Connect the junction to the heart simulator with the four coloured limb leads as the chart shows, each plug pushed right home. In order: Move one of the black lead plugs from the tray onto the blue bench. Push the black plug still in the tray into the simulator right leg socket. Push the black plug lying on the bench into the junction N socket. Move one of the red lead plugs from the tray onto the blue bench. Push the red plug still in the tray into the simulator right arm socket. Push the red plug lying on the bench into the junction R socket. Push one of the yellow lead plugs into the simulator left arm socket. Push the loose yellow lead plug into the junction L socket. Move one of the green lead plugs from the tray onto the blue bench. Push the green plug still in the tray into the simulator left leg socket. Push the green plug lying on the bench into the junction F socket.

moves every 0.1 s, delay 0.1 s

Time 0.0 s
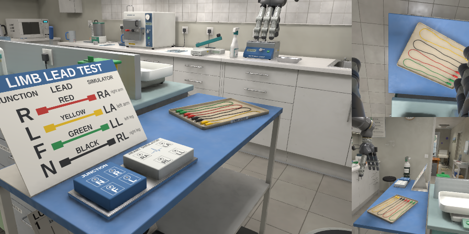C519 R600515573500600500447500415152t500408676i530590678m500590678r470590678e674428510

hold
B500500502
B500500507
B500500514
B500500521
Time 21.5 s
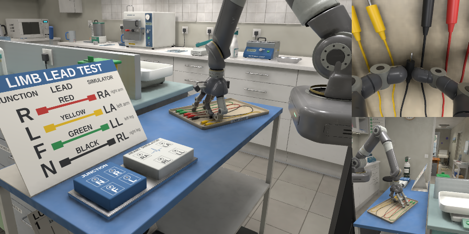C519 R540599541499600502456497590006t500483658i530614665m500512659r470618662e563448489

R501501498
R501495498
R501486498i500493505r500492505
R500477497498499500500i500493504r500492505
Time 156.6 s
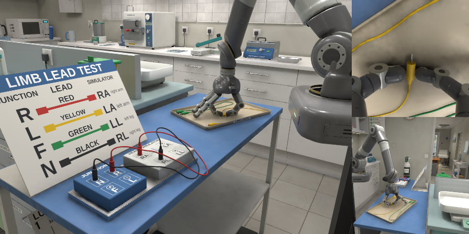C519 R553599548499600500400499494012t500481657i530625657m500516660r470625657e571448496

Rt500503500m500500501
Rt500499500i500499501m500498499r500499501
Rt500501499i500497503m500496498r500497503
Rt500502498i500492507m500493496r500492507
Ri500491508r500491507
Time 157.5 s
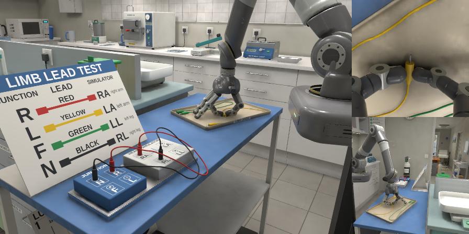C519 R552599548498600500400498494006t500483657i530618663m500512659r470617663e571448496

R502500500t500504499i500491507m500493497r500492506
R502494500
R501486499t500505498r500492506
R498478497500502499500
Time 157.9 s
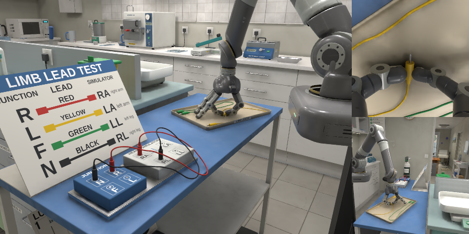C519 R553598548498600500400498494006t500483657i530611668m500512660r470612667e572447495

R495474494500504500500
R488478487499509501500
R480485479499516501500
R470492470500522502500
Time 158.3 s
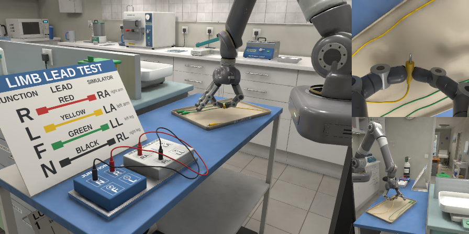C519 R550588544497600500400497501006t500483657i530606671m500512660r470606671e574441487

R464496462501526504500
R463498460502528504500
R462499459502529504500
R464499463502527504500
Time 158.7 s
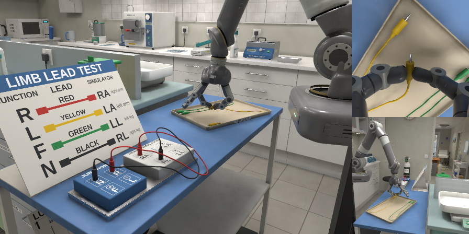C519 R535586529493600504408492539006t500483657i530606671m500512660r470606672e570438475

R468498466501524503500
R470498468501522503500e484501465
R471498469502521502500e486502466
R472498470503521502500e491502471
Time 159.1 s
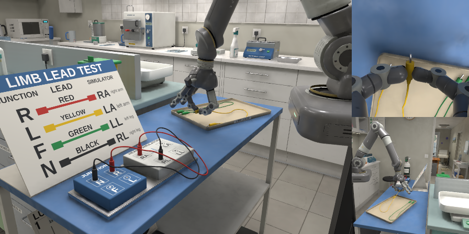C519 R521585514490599509430487570006t500483657i530606671m500512660r470606672e563437460

R472497471503521502500e492502473
R473497470503521502500e491504472
R472497469503522501500e491505472
R472496468503523501500e490508471
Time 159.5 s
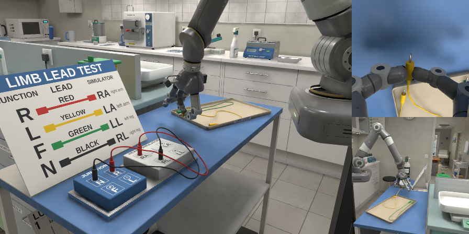C519 R508584501492598517457481588006t500483657i530606671m500512660r470606672e559438447

R472496467503524501500e488511464
R473496465504525501500e486515458
R471495460504528500500
R470494455505531500500
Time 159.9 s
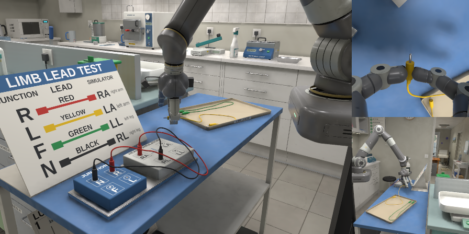C519 R498582488497597522487477597006t500483657i530606671m500512660r470606672e554443431

R472495454505532499500
R475496457505530498500
R480500465504526498500
R486506474502521499500
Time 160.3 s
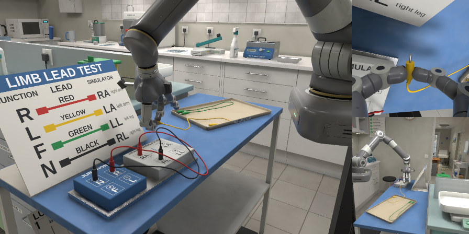C519 R484579466512595529537469588006t500483657i530606671m500512660r470606672e548455411

R492511485501514499500
R498513495500507499500
R500511500500503500500
hold
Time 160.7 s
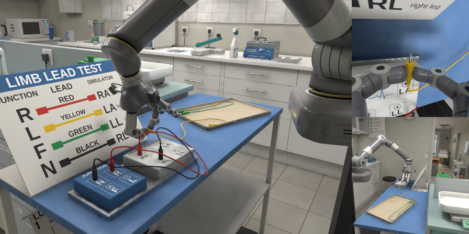C519 R480583458520594528555466576006t500483657i530606671m500512660r470606672e542465405

hold
hold
hold
hold
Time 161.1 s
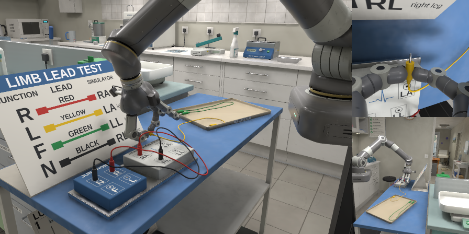C519 R481584459520594528556466576006t500483657i530606671m500512660r470606672e542465405

hold
hold
hold
R501500500500501500500
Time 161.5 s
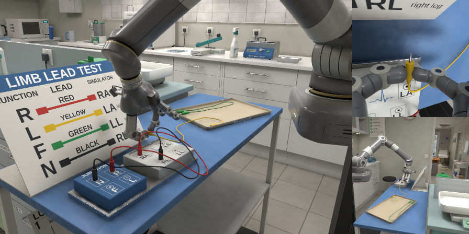C519 R481584459520594528556466576006t500483657i530606671m500512660r470606672e542465405

hold
R500500500
hold
R500501500
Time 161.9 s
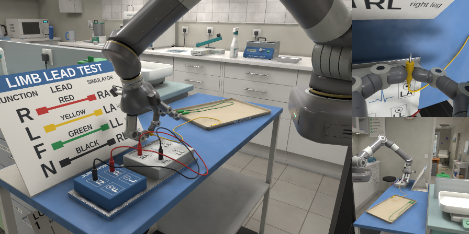C519 R481584459520594527557466575006t500483657i530606671m500512660r470606672e542465405

R502506501
R504511502
R504512503
R503512504
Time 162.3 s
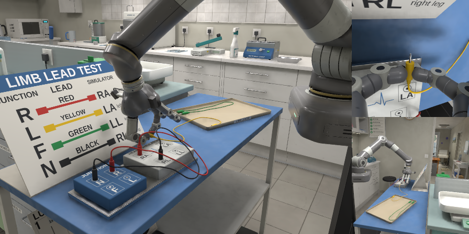C519 R481587459520594527556466575006t500483657i530606671m500512660r470606672e541466405

R503511504
R503510503
R503508501
R502506500
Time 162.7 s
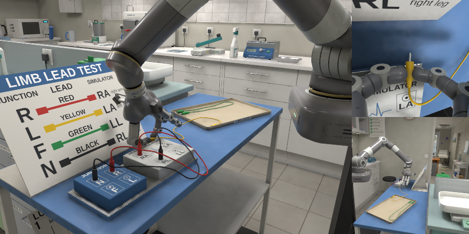C519 R482591461520594527557466575005t500484657i530606671m500512660r470606672e539468405

R502503500
hold
hold
Rt500506497i500503498m500489495r500503498
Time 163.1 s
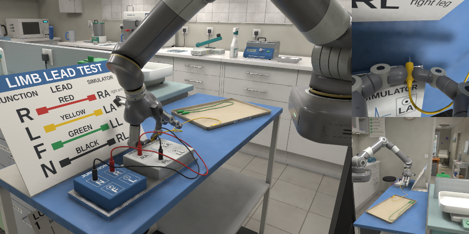C519 R482593461520594527557466575005t500484657i530607671m500512660r470607671e539469405

Rt500510494i500504497m500482490r500504497
Rt500514492i500503498m500478486
Rr500502499
R501500499i500502499m500477486
R498495499i500501499m500477485
R495489499
R493481497t500513493i500499500m500480487r500499500
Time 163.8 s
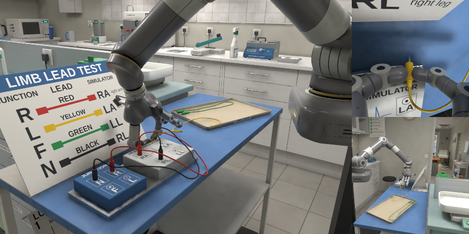C519 R482592461520594527557466575005t500484658i530608670m500512660r470608670e539469405

R494477495499501499500t500509495i500495503m500485491r500498501
R496481495497506499500t500507497i500493504m500489494r500496502
R500487498494513498500t500507496m500488493r500494503
R504491498489522497500t500509495m500486492
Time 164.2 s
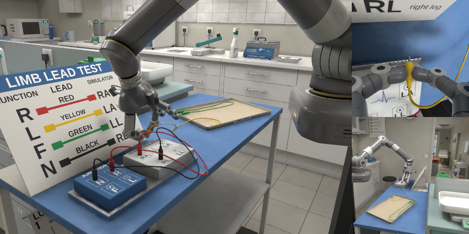C519 R480583459522594525559467574005t500484658i530604673m500512660r470606671e540466406

R508491498485529497500t500507496i500498501m500488493r500495503
R513488497482536498500t500509495m500486492r500495502
R517485494480540500500t500510494m500483490
R518482493479540503500t500512493i500499500m500481488
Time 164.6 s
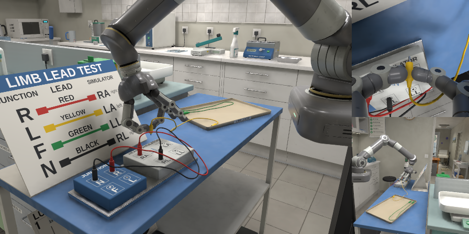C519 R483579457529595494584477548005t500484658i530600674m500512660r470599675e537463418

R517481494480538506500t500513492m500479486r500497501
R515485496484534507500t500515491i500499500m500476484
R511491497488527506500i500497501
R507498497492518505500
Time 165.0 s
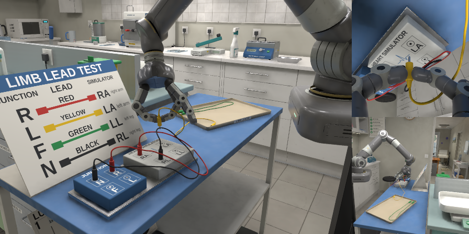C519 R489572454511591459599490504005t500484658i530599675m500512660r470596676e544452429

R504506499495511503500i500497501
R502514499t500514492i500497501m500478486
R501520500499501500500t500510494i500496502m500484490r500497501
R501521500t500507496m500488493
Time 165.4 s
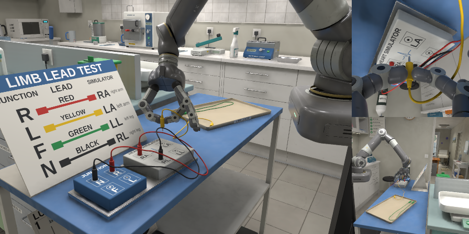C519 R492574452494586449598495480005t500484658i530595676m500512660r470595676e545450431

R501516500i500499501r500499501
R500508500i500501500r500501500
Ri500501499
hold
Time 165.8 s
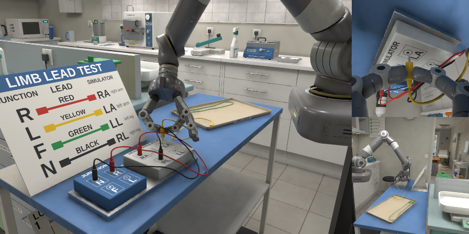C519 R492580452494586448598495480005t500484658i530593677m500512661r470593677e541454431

hold
R500502500498500501500
R500503501496500501500
R499503502495500501500
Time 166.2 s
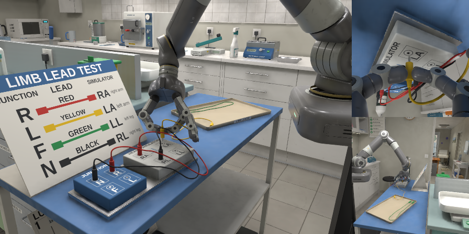C519 R492581452493585447598496480005t500484658i530593677m500512661r470593677e541454432

R499503501496500501500
R500504500497500501500
R500505500
R500505500
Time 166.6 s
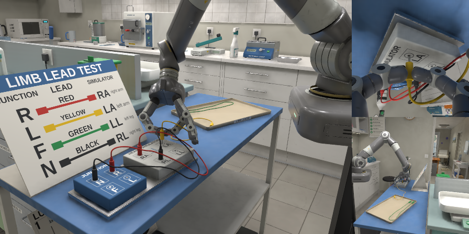C519 R491583452492581442598496481005t500484658i530593676m500512661r470593677e538456436

R500504500
R500503500t500508496i500501500m500486493r500501499
Rt500510495m500484491
Rt500511494m500482489
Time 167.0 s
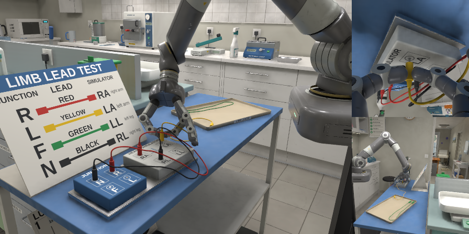C519 R491584453492581442598496481005t500484658i530594676m500512661r470593677e537457436

Rt500513493m500480488
Rt500514492m500478486
R501503500t500515491m500476484
R501506500
R501508500
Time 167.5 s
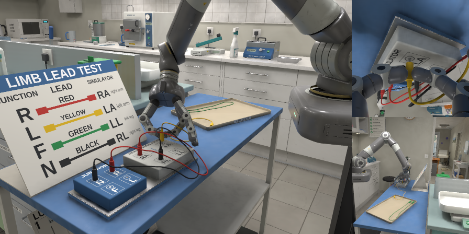C519 R491584453492581442598496481004t500484658i530595676m500512660r470594676e537457436

R501508500
R501510499
R500511499
R500509500
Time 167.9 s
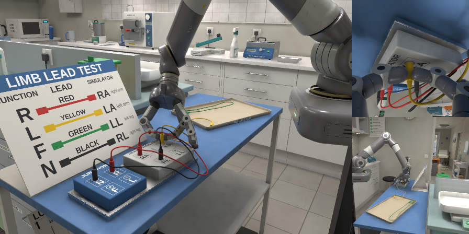C519 R491586452492581442598496481005t500484658i530595676m500512660r470594676e536459437

hold
hold
R501504500501499499500t500513492i500503499m500478486r500503499
R501501500t500504496i500514492m500490493r500515493
Rt500494500i500517491m500505498r500518490
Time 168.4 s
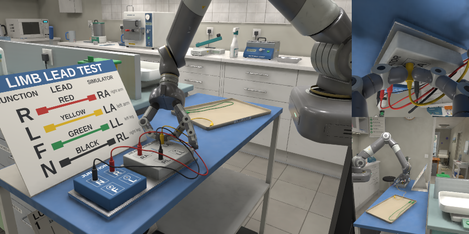C519 R491587453492581443598496481005t500484658i530595676m500512660r470595676e536459436

Rt500491502i500520487m500511500r500521487
R500500500t500490502i500517488m500513501r500516489
Rt500494500i500512490m500508501r500512490
Rt500498499i500507494
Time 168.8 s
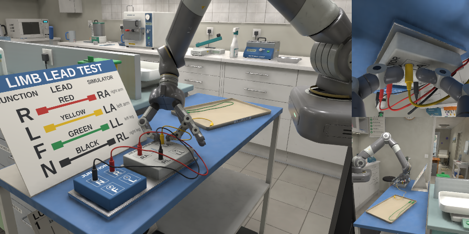C519 R492587453493582443598496481020t500477659i530617663m500520660r470619662e536459436

Rm500500501r500505496
Ri500505496m500499500
Rr500504496
R500499500t500501500i500502498r500501499
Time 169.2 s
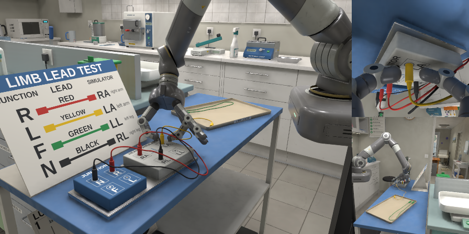C519 R491587453493582443598496482025t500475658i530622659m500523660r470624658e536459436

R500492501t500503500i500499501m500497499r500498502
R501484503t500500501i500499500m500499500r500500501
R502474505t500501499i500498501m500497499r500498501
R502469506500498500500t500499500i500501499m500501500r500501499
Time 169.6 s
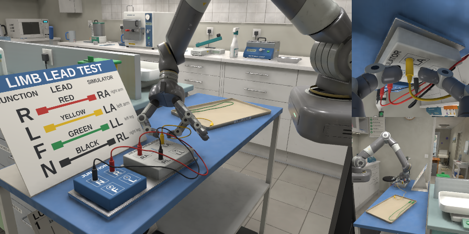C519 R492583453493582443598496481021t500476658i530624658m500521660r470624658e538457436

R504473509502491500500t500501500r500502498
R506481512503484499500t500500501m500501501
R509488518505475499500
R513493523506467500500e496503506
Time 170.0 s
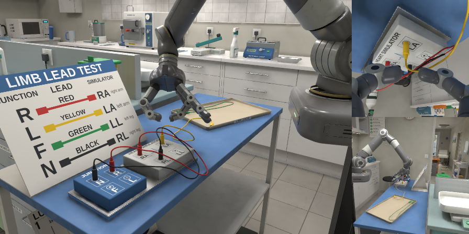C519 R494572457500583445600496494022t500476658i530625657m500521660r470622659e543451438

R516496526507460502500
R518500527508456503500
R521502530508454504500
R524504533508454505500
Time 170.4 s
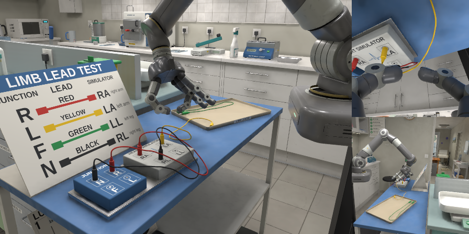C519 R501570469524589462587497549022t500476658i530625657m500521660r470622659e543451440

R526506538507454507500
R529508542505454507500
R532510545503455508500
R532512546502455509500
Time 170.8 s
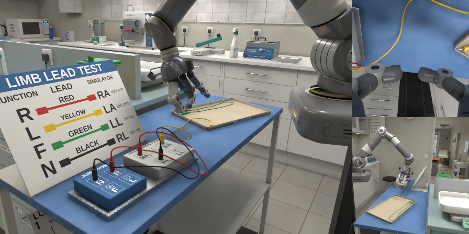C519 R512572486532594491535497594022t500476658i530625657m500521660r470622659e549445442

R531511543501455509500
R527510538499456509500
R523508532498459509500
R520506527497462508500
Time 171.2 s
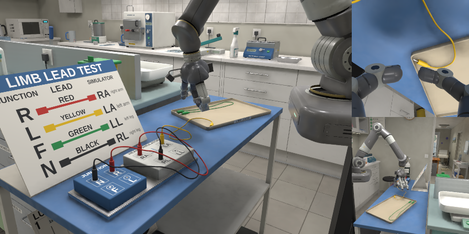C519 R525577505518598508468498595022t500476658i530625657m500521660r470622659e560438451

R517506523497465506500
R515507521496468505500
R513507520496470504500
R512510519496472503500
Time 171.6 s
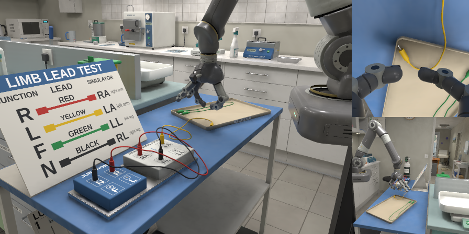C519 R532580516503600508423497564022t500476658i530625657m500521660r470622659e570434462

R511514517495475503500
R508516512496482502500
R504515507498491501500
R501510502499496501500
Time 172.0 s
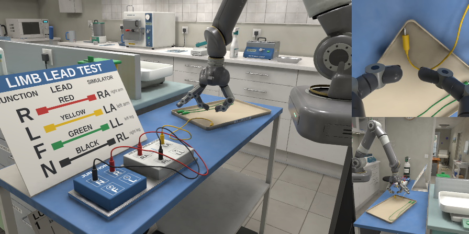C519 R536586523497600501405497531022t500476658i530625657m500521660r470622659e572437475

R500504500
hold
hold
R500495500t500499500m500501500
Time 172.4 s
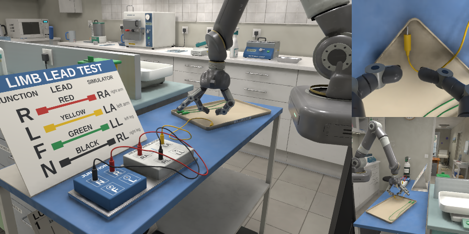C519 R536589523497600500404497528022t500476658i530625657m500521660r470622659e571438477

R500491500t500490500m500510500
R500491499501496500500t500485503m500518507
R500493499501490499500t500483512m500518515
R499494499500482499500t500483516
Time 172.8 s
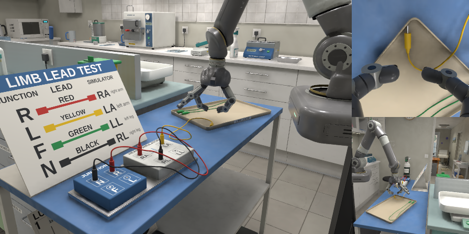C519 R537586523496600501403496526038t500469659i530625657m500530662r470622659e573436476

R499496500500475499500m500508509
R500497500501469499500t500494506m500504503
R500498499501464499500t500497502
R500498498501462498500
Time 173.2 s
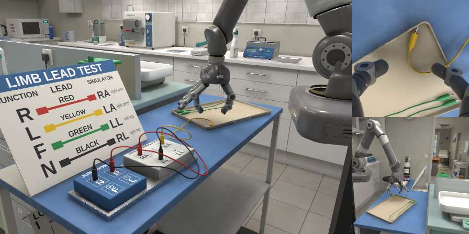C519 R536584523498600501401498489069t500452675i530625657m500545676r470622659e576436476

R499498499501461498500t500501499
R499499499501461499500
R500500499501461499500
R500500499501462498500
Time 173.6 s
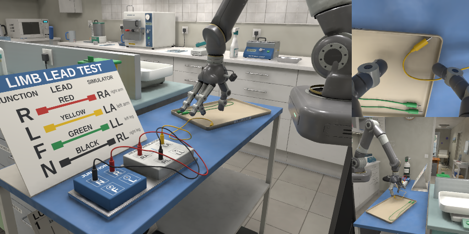C519 R536583522499600502425500434071t500452675i530625657m500545676r470622659e579435478

R499499499501463498500
R499499499501468499500
R500500499501474499500
R500500499500482499500
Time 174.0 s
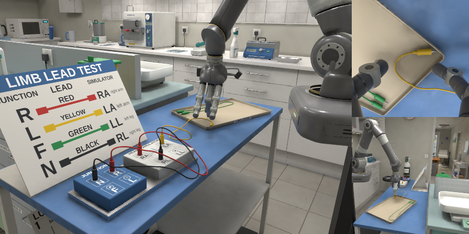C519 R536583522500600503466503406069t500453674i530625657m500545676r470622659e581435480

R500500500500489500500
R500500500500495500500
hold
R500500500
